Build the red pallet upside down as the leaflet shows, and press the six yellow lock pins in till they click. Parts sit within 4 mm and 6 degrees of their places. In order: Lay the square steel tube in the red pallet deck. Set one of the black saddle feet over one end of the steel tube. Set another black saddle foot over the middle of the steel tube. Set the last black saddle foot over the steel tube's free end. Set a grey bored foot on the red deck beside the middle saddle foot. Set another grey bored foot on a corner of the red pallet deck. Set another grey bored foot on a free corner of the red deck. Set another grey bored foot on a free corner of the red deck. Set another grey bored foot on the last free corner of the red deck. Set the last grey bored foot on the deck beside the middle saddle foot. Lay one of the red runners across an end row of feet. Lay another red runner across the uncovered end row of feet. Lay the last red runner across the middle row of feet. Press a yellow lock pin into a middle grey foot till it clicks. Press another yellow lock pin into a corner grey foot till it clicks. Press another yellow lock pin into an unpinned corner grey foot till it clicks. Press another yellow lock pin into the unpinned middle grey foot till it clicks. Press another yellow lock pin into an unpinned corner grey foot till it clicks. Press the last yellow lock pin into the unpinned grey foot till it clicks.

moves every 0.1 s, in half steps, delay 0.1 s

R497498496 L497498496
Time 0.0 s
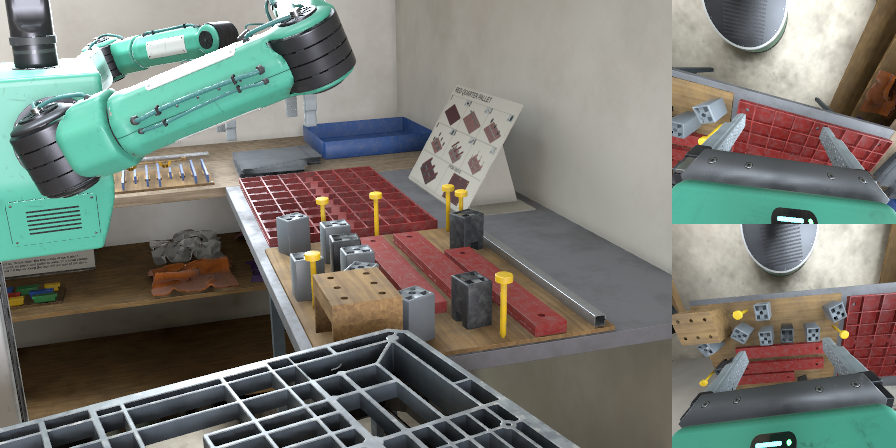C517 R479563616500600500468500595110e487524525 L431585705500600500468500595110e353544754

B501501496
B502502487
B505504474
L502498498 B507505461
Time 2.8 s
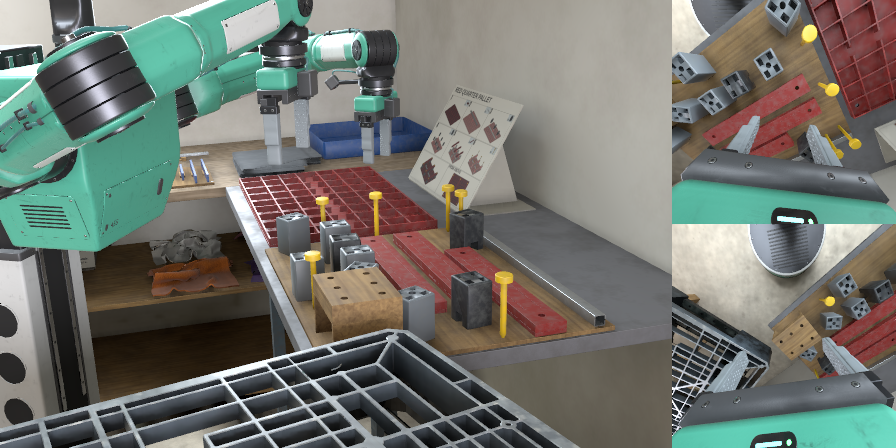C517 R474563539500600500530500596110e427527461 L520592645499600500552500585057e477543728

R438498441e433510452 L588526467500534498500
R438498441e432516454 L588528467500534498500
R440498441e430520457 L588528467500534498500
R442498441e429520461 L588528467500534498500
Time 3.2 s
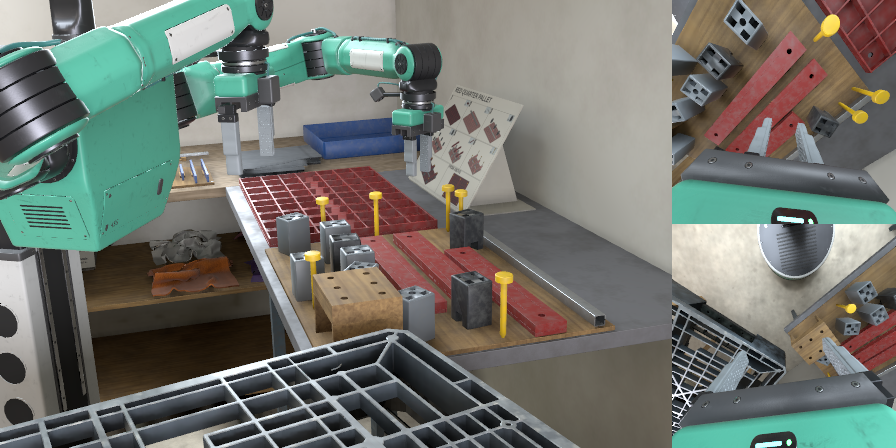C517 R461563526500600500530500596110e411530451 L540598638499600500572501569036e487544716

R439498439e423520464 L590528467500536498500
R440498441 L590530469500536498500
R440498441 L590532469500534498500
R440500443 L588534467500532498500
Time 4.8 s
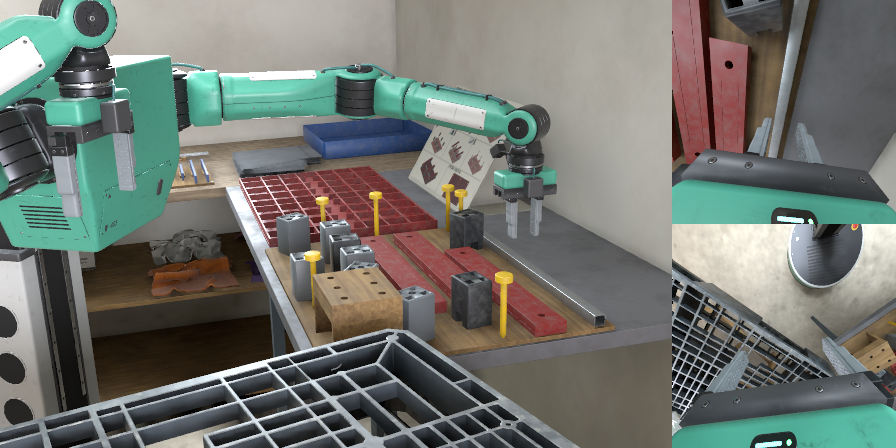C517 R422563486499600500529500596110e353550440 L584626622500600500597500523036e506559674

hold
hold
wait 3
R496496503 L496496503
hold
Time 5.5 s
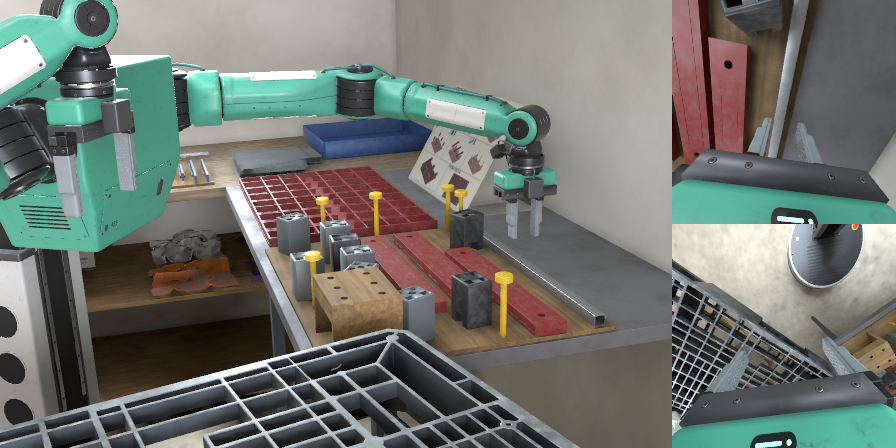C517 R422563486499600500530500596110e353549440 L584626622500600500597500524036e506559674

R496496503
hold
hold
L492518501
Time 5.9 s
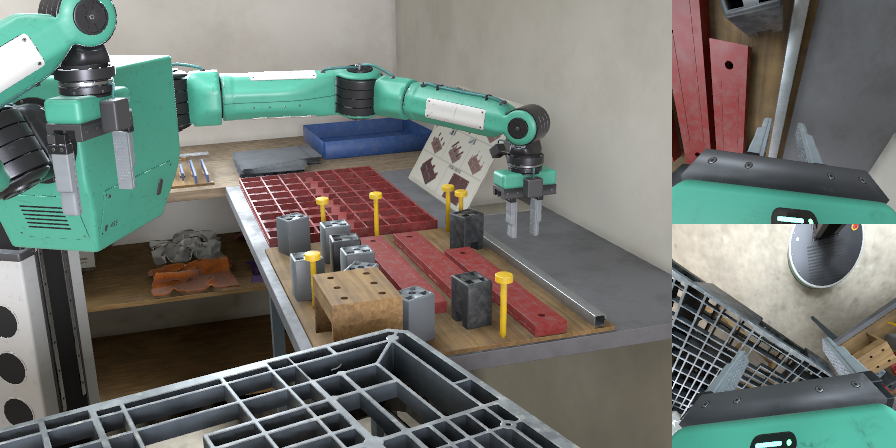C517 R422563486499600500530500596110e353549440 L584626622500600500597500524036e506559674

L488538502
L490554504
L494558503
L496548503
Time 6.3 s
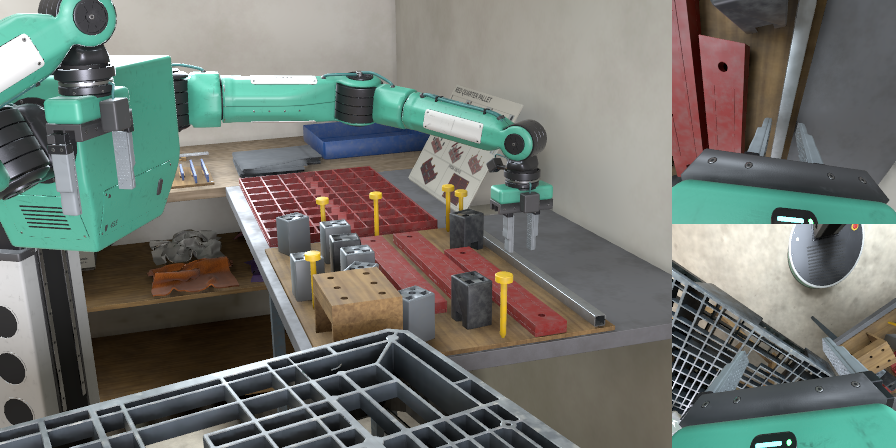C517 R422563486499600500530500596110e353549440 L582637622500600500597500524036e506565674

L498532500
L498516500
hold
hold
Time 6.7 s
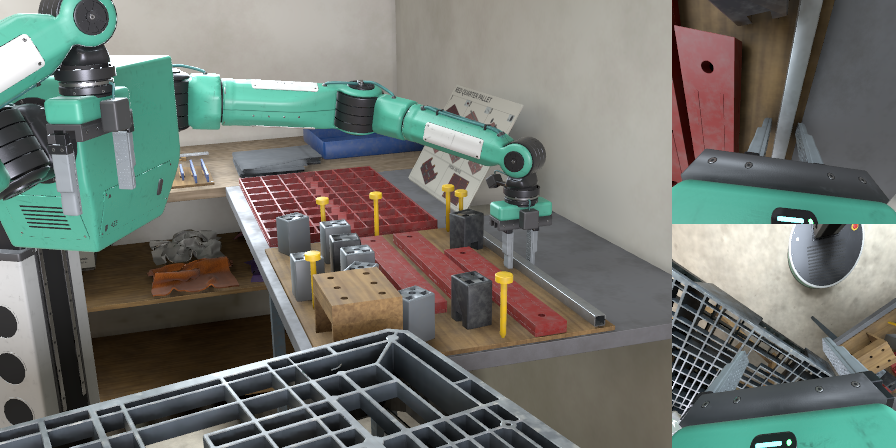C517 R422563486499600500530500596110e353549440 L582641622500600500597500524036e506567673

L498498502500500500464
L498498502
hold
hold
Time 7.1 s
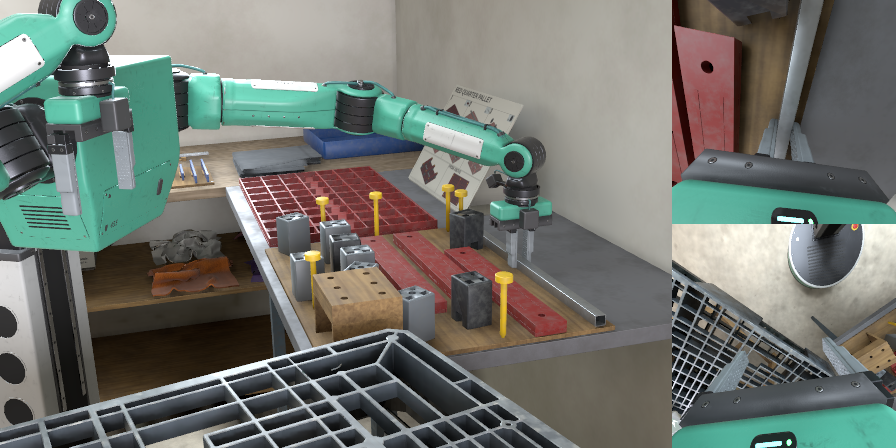C517 R422563486499600500530500596110e353549440 L583641622500600500597500524019e506567673

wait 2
L496474503e505484495
L496446503e504470501
L498412500e501458506
L496392501e503450506
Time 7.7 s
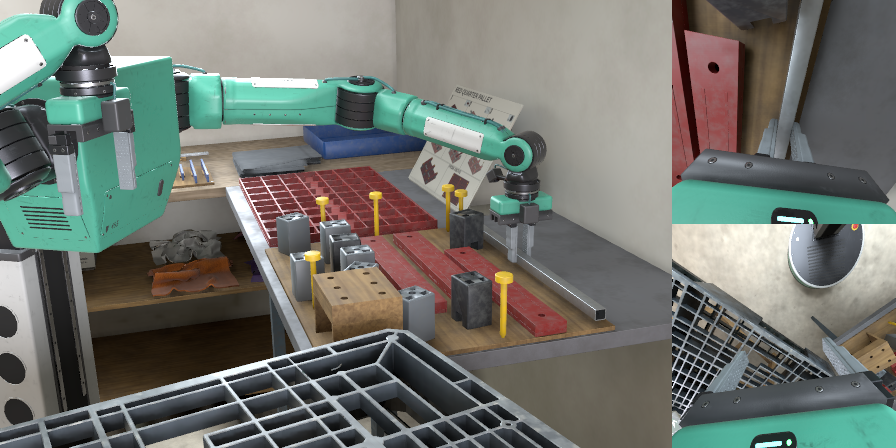C517 R422563486499600500530500596110e353549440 L582634622500600501597500524019e506561675

L493386509e498448512
Re502496500 L487392518e494454523
L472408541e488460551
L456424564e475464581
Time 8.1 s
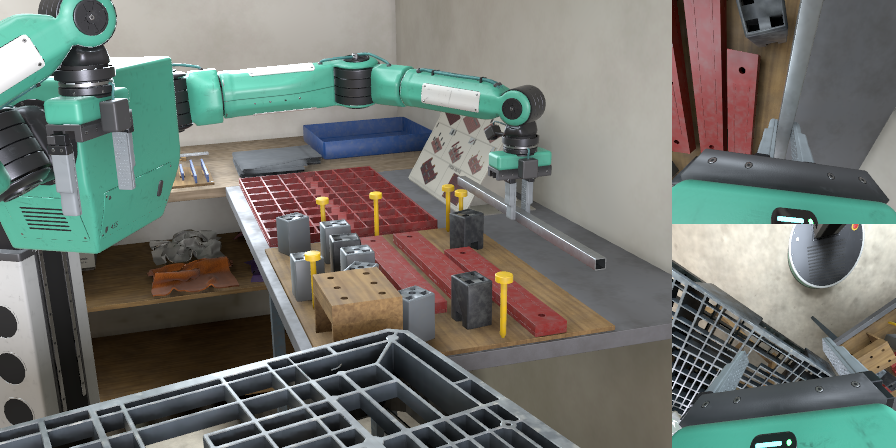C517 R422563486499600500530500596110e353549440 L581611625500600500597500523019e504550683

L443446582e469478594
L438460589e461486598
L436476592e457492594
L436484590e450498591
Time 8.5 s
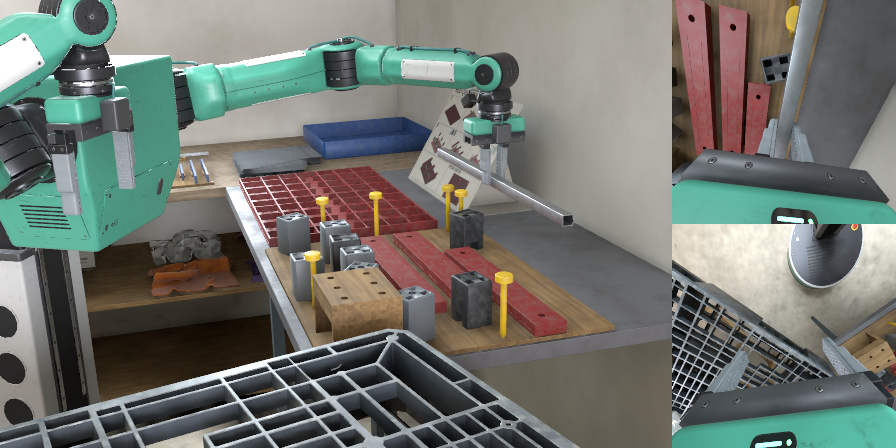C517 R422563486499600500530500596110e353549440 L569601642501600500597499524019e495546705

L436490590e447502586
L434492592e443506582
L434496594e434508582
L434500592e431510576
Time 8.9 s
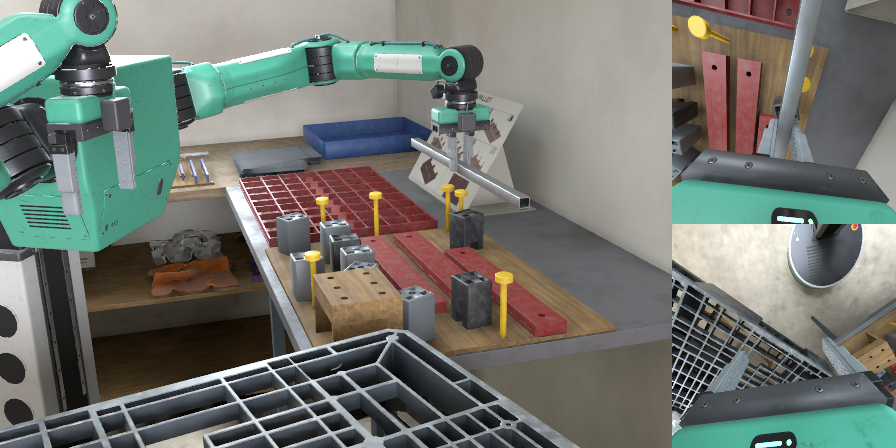C517 R422563486499600500530500596110e353549440 L555600662501600500597499523019e481547725

L432502592500502502500
L434502592
L434502592
L434502592
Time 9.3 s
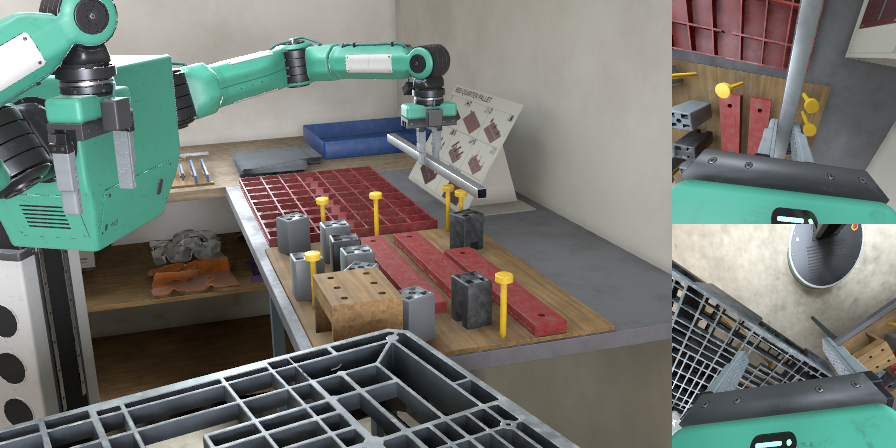C517 R422563487499600500530500596110e353549440 L541601682500600500598500522019e464551740

L434500590
L436500590
L436500590500498500500
L435500588
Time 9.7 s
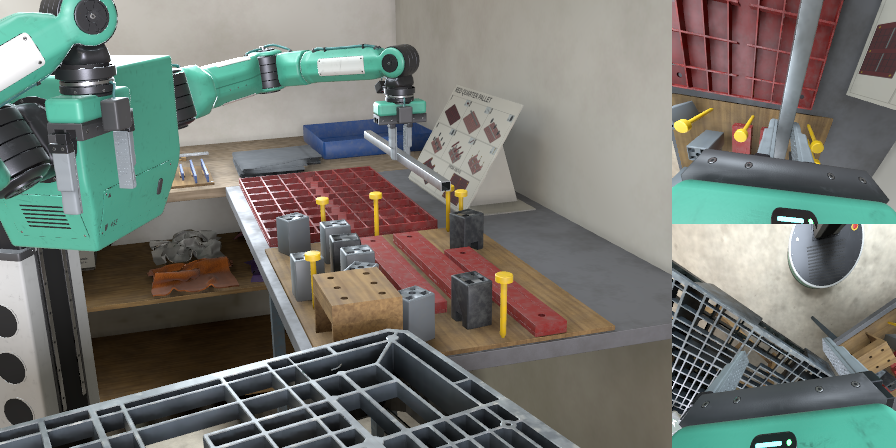C517 R422563487499600500530500596110e353549440 L527602702500600500598500522019e444556751

L433500588
L435500588e414524522
L436500590e416528518
L436500590e417526514
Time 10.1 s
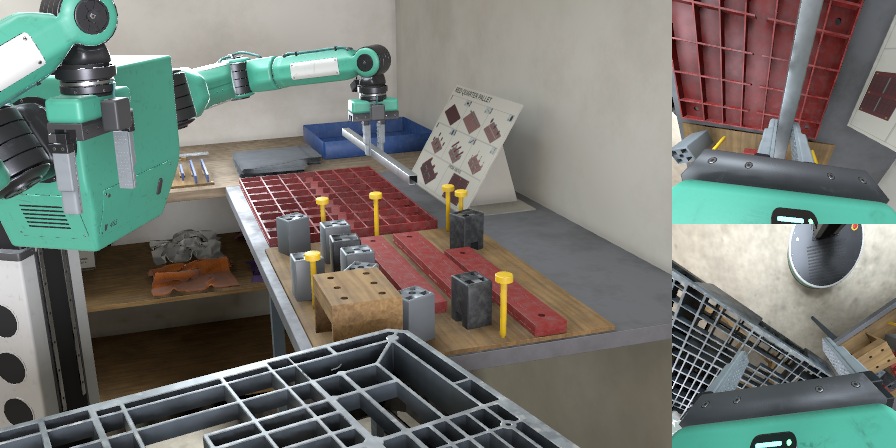C517 R422563487499600500530500596110e353549440 L513603722500600500597500522019e424561756

L435504588e418520509
L435510588e422522505
L439518585e429518501
L441528583e429520498
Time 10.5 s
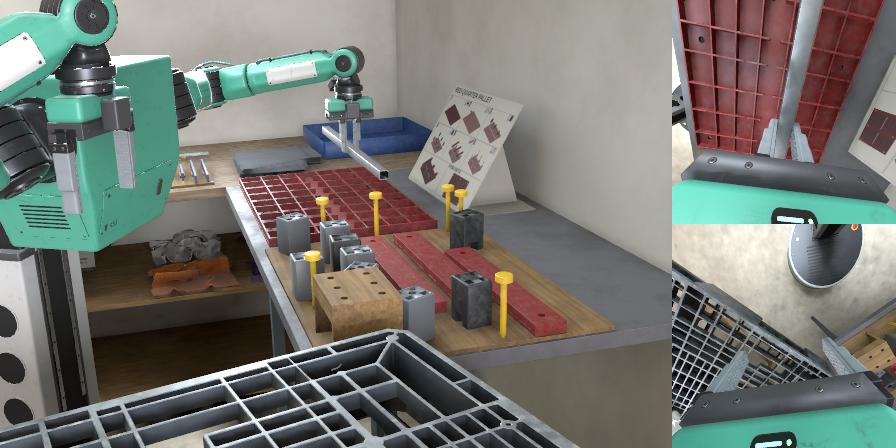C517 R422563487499600500530500596110e353549440 L500606742500600500597500522019e407566758

L443544574
L452562563
L465580546
L480584526e479508497
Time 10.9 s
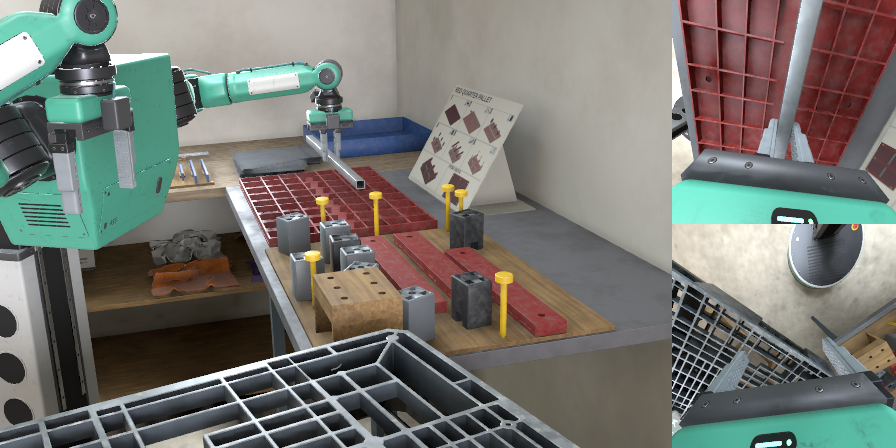C517 R422563487499600500530500596110e353549440 L489618757500600500597500523019e395568756

L489568510e496510499
L496544501
L498524498
L496512499
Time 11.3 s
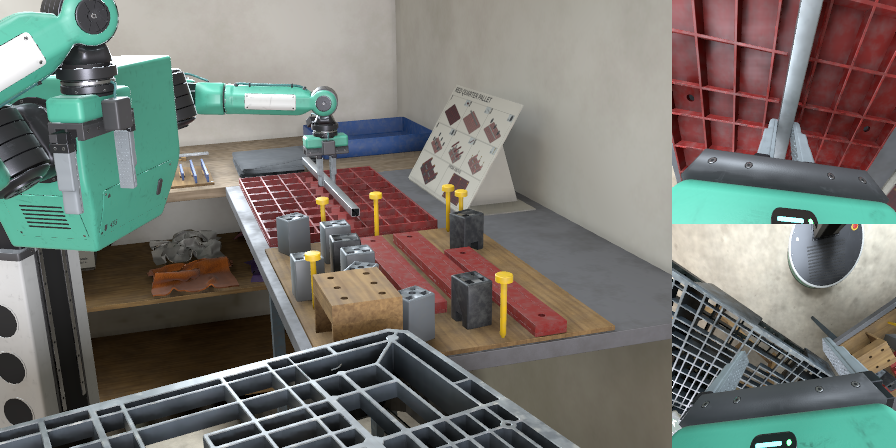C517 R422563487499600500530500596110e353549440 L487633760500600500597500523019e394569756

L498502498
L498500498
hold
hold
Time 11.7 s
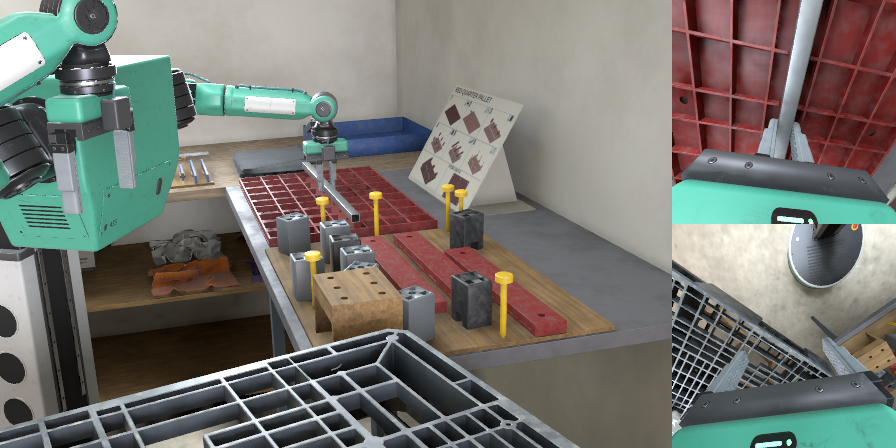C517 R422563487499600500530500596110e353549440 L487635760500600500597500523019e394569756

hold
hold
hold
L497494496
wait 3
L496500499494500515500
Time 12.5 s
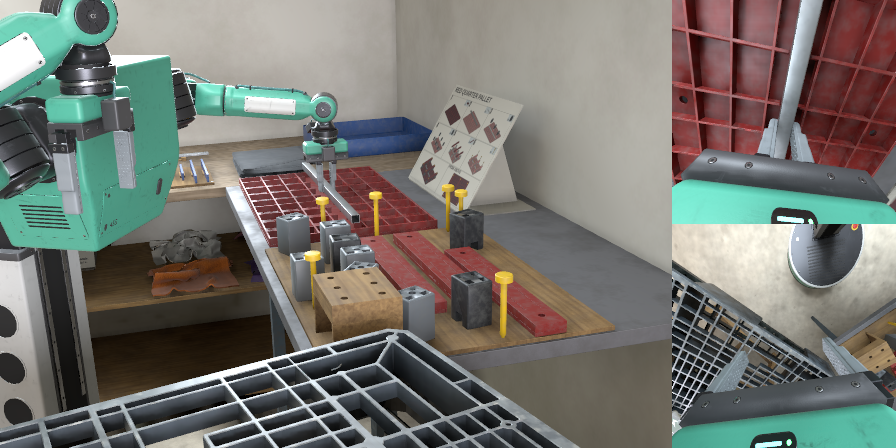C517 R422563487499600500530500596110e353549440 L487635759500600500597500523019e394569756

L491504497490502526500
L495506497495502519500
L498506500
L495500505
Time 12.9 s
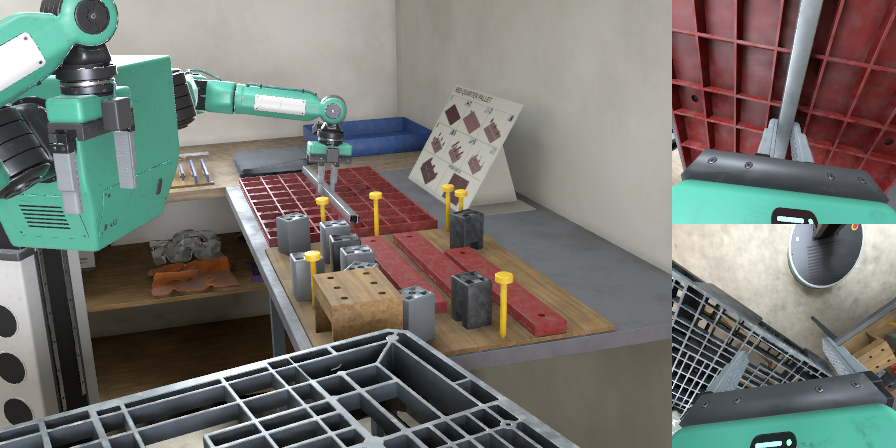C517 R422563487499600500530500596110e354549440 L487637759486599496597514522019e401567757

L493496507
L497498505
hold
L502498500500500502500
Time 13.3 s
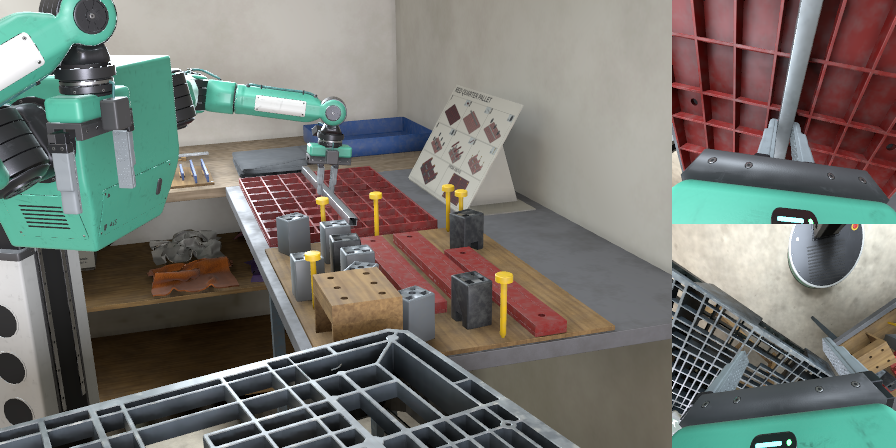C517 R422563487500600500530500596110e353549440 L486638760487599497597514522019e401566757

L506498499500500500500
L504498497502500489500
L499498496503500481500e465518496
L497502496503500481500
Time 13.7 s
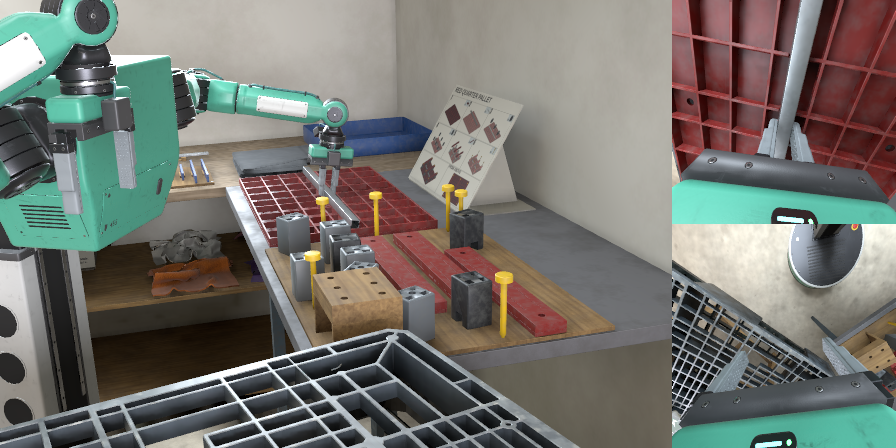C517 R422563487499600500529500596110e353549440 L487639760491600498597509522019e398568757

L495506497504500485500
L496510499503500491500
L496510499
L496504499
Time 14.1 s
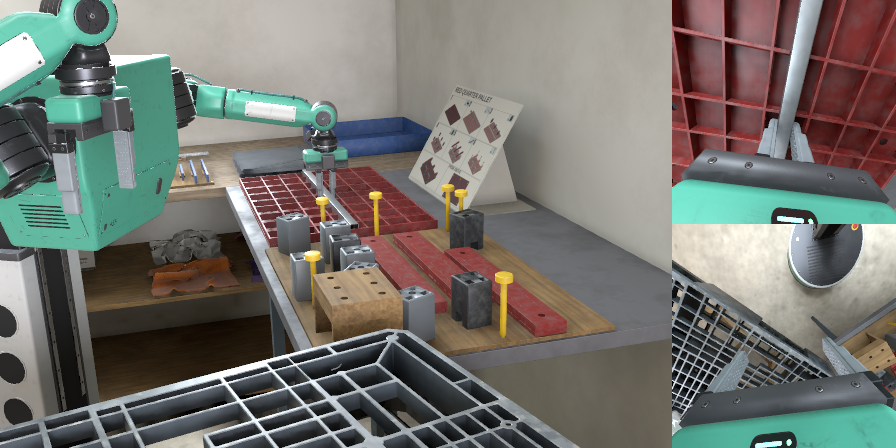C517 R422563487499600500530500596110e353549440 L487641760500600500597500522019e395569756

hold
hold
L498498498500500500510
hold
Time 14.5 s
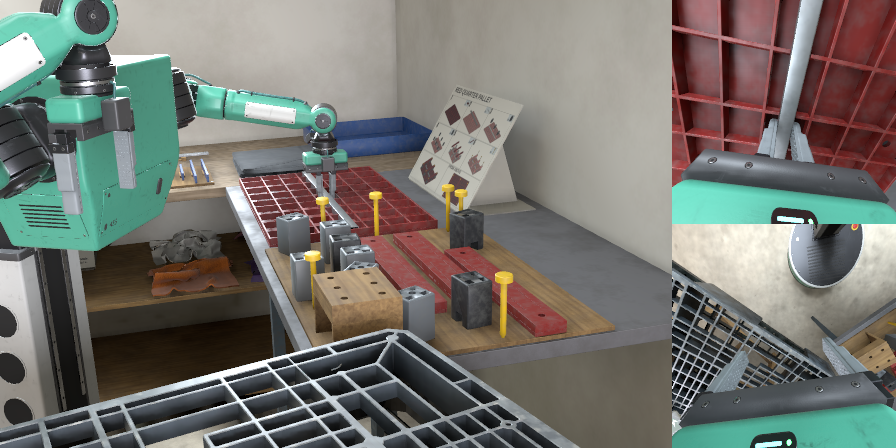C517 R422563487499600500530500596110e353549440 L487642760500600500597500522026e395569756

hold
hold
L498486500
L498466500
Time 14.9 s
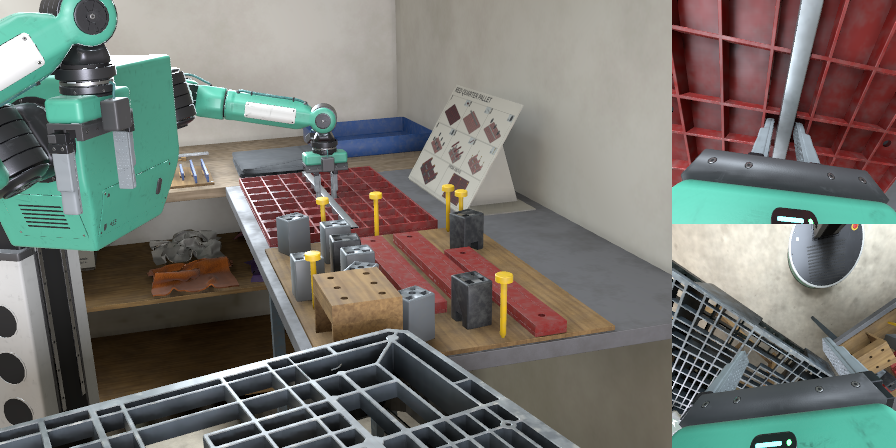C517 R422563487499600500530500596110e353549440 L487641760500600500597500522029e395569756

L503448491
L514438475e506500501
L529438457500496500500e529498503
L545446438500494500500e545494505
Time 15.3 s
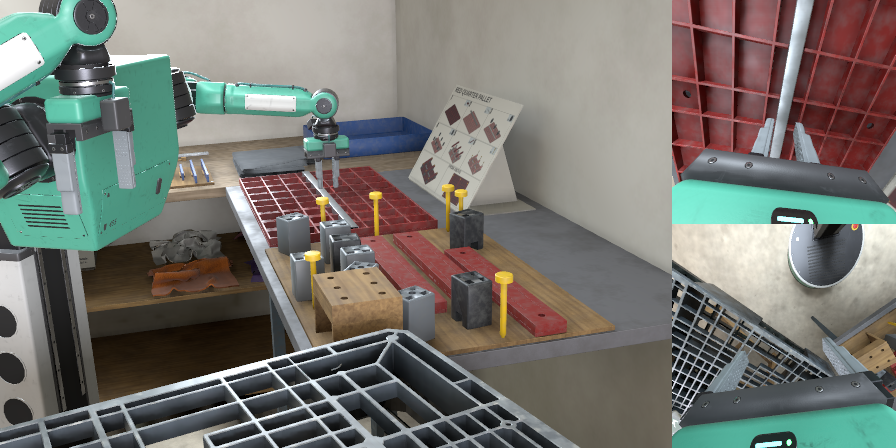C517 R422563487499600500530500596110e353549440 L490629755500600500597500524029e397568757

L552458424500492500540e558492505
L556466420500492500500e567490503
L555470418500492500500
L557472416498492500500
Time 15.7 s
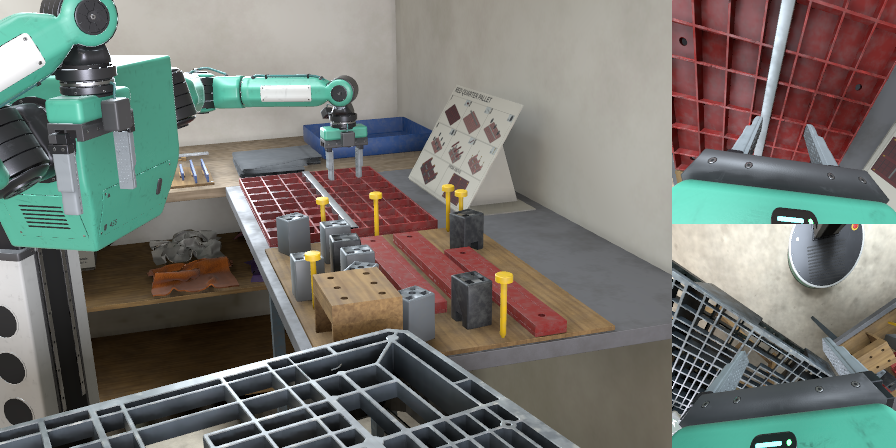C517 R422563487499600500530500596110e353549440 L503621738500600501596500529069e411566757

L557476418498492500500
L559478417500490500500
L559478415500490500500
L557480418500492498500
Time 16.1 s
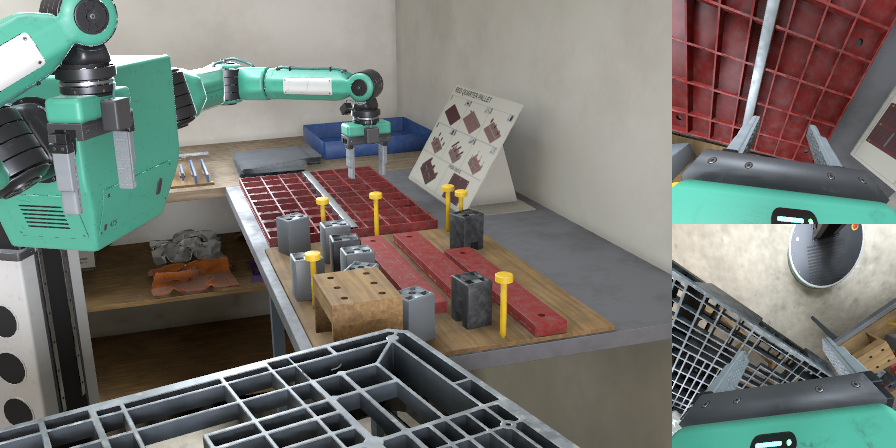C517 R422563487499600500530500596110e353549440 L516616719499600500593501536069e430560755

L557480418500492498500
L557480418500492500500
L559480415500492500500
L559482415500490500500
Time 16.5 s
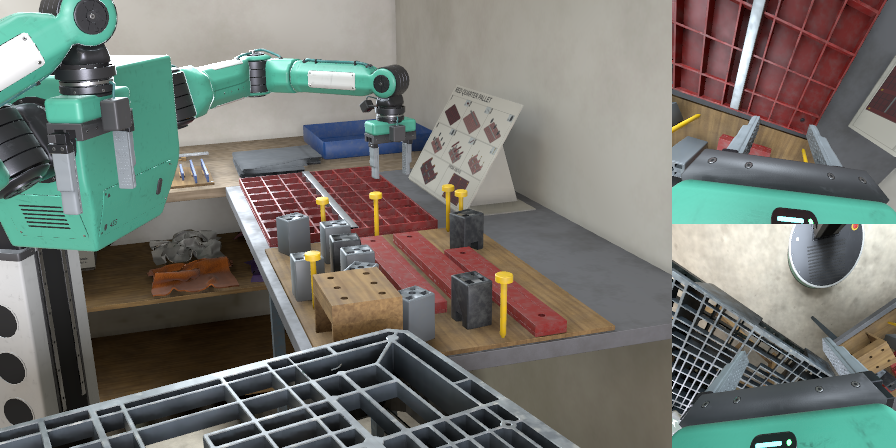C517 R422563487499600500530500596110e353549440 L529612701499600500591500542069e449555749

L559482415500490498500e585468452
L557482416500492498500e583468448
L557482418500492498500
L557488416498492500500
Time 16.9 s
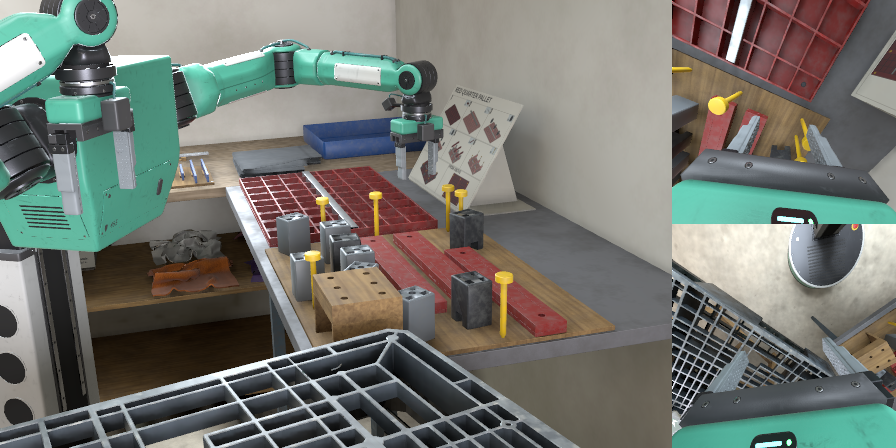C517 R422563486499600500530500596110e353549440 L542609682500600500588500548069e467549738

L559490417498490500500
L559494417500490498500
L557502418500492498500e571490424
L554512422500494498500e563494425
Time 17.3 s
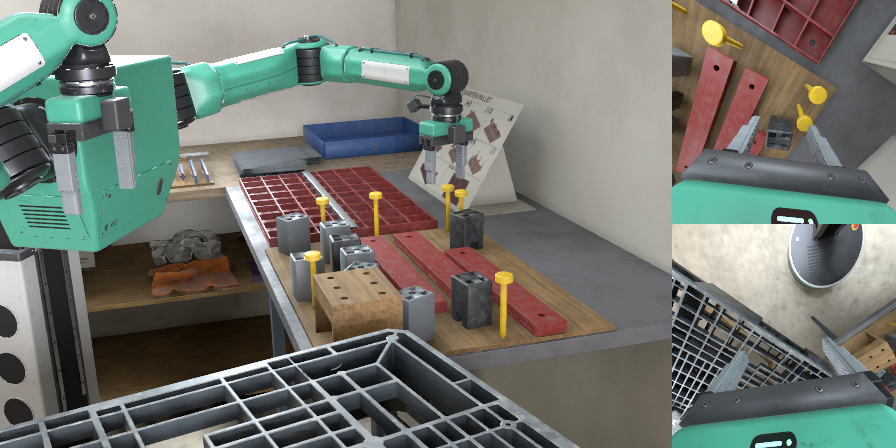C517 R422563486499600500530500596110e353549440 L556609664499600500584501554069e483547723

L541522441e548498437
L523530466500498500500e528506461
L508526487e515510479
L502518498500500498500e509512490
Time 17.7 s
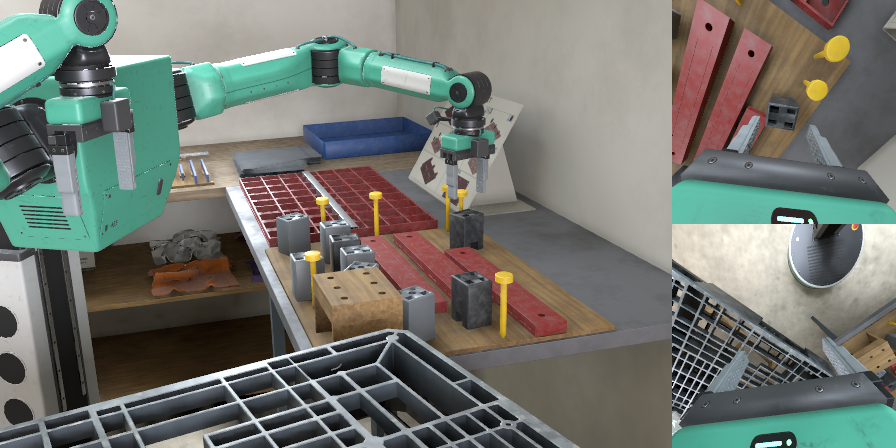C517 R422563486499600500530500596110e353549440 L562614654499600500583501556069e490547713

L498510502
L498506502
hold
L498500500
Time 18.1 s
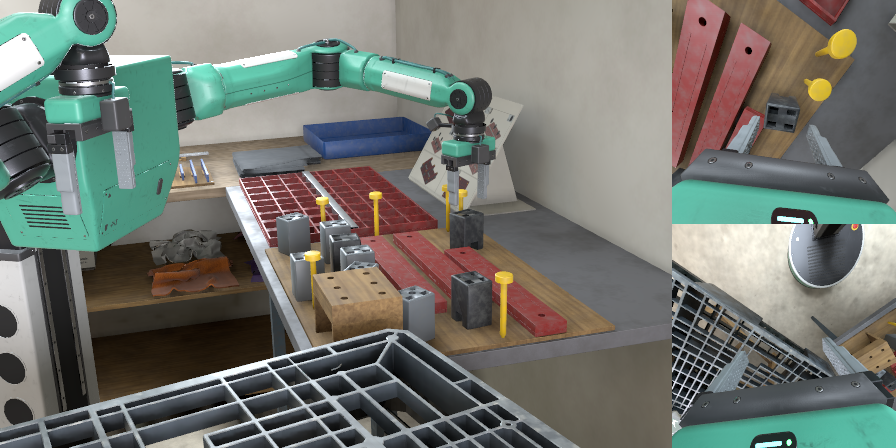C517 R422563486499600500530500596110e353549440 L562616654500600500583500556069e490548713

hold
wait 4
L498500502
hold
hold
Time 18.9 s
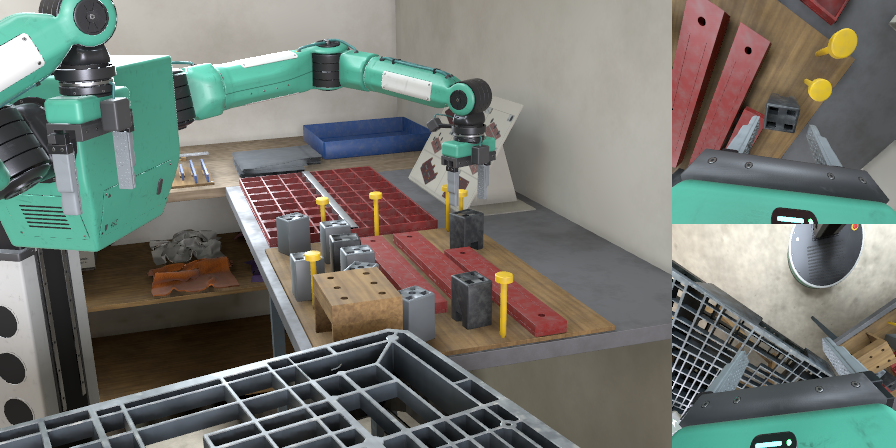C517 R422563486499600500530500596110e353549440 L562617655500600500583500556069e490548713

hold
L493514497
L491530495
L493542497
L498546498
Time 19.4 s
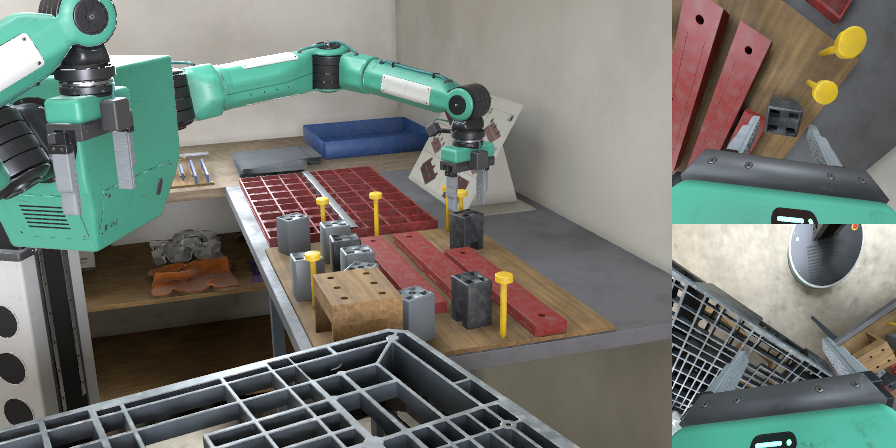C517 R422563486499600500530500596110e353549440 L561621654500600500583500556069e490551713

L498540500
L498528500
L498512500
hold
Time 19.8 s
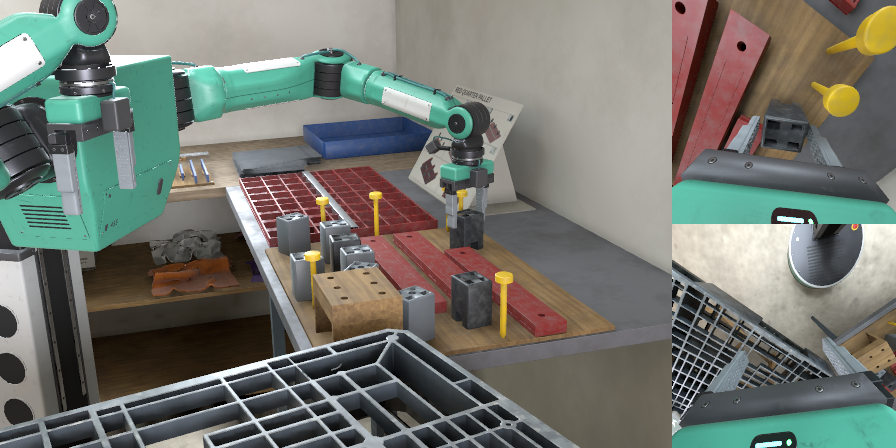C517 R422563486499600500530500596110e353549440 L561629654500600500583500556069e491554713

hold
L498498502500500500460
L498498502500500500460
L498498500500500500460
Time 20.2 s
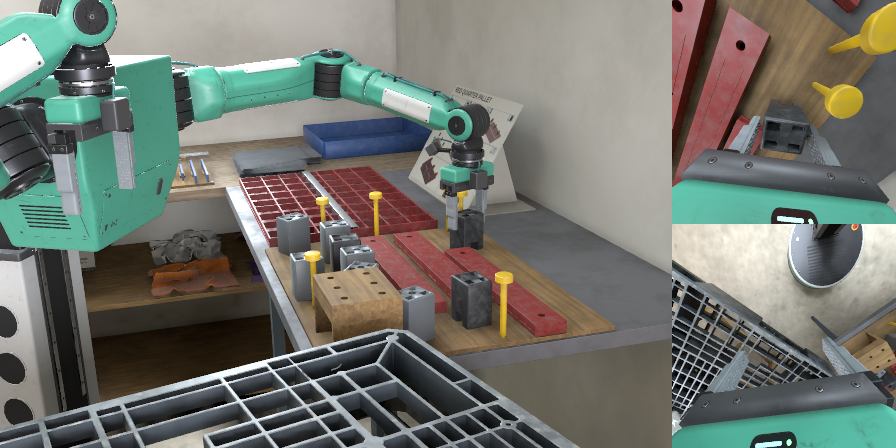C517 R422563486499600500530500596110e353549440 L561629654500600500583500556055e491554713

L498498500500500500490
L498498500500500500490
L498498500500500500490
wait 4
L498474500e500482498
L498448500
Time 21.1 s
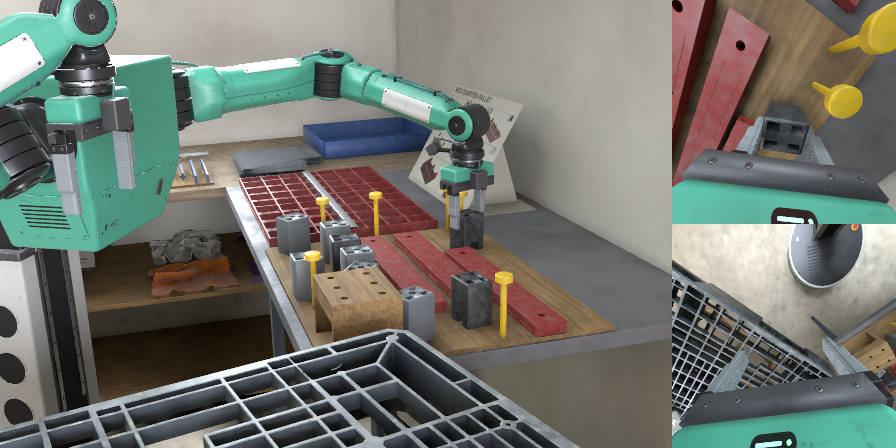C517 R422563486499600500530500596110e353549440 L561629654500600500583500556055e491552713

L498416500
L496400503
L492392513
L484400529e481464519
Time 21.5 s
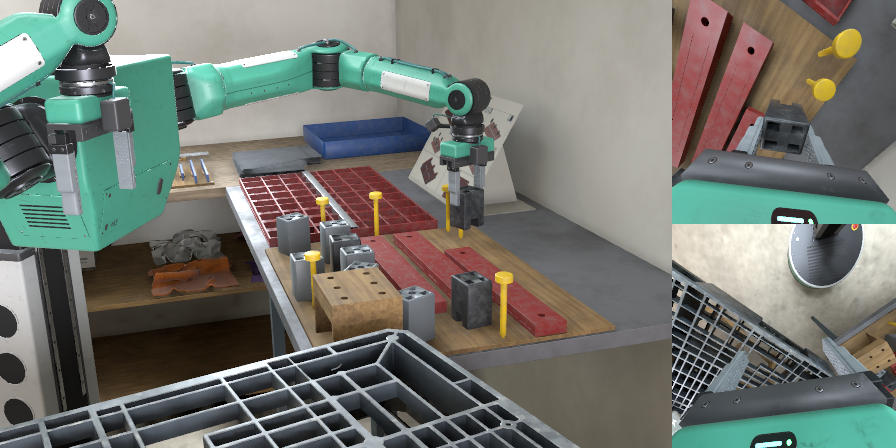C517 R422563486499600500530500596110e353549440 L561611654500600500583500556055e489546715

L470420554498504500500e466474540
L458446578500506500500e451490559
L450472593500506500500e442504566
L447490598500506500500
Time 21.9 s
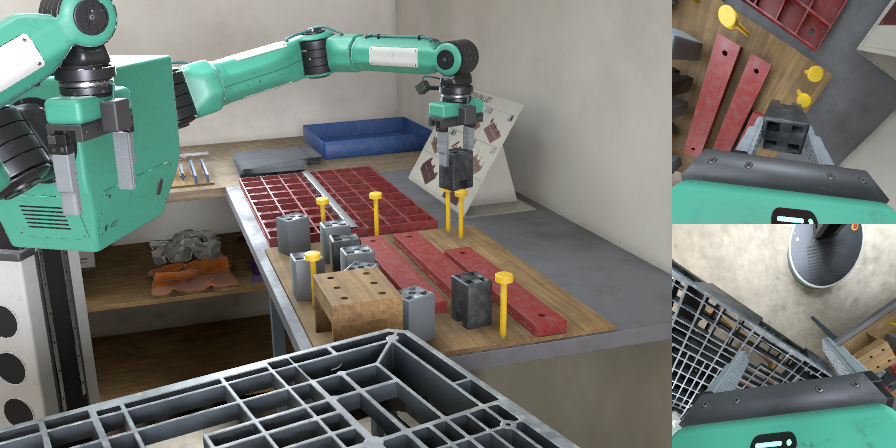C517 R422563486499600500530500596110e353549440 L554595667500600500585500553055e478543727

L447500596500506502500
L447504596500506502500
L447506596500506500500
L447506598500506500500
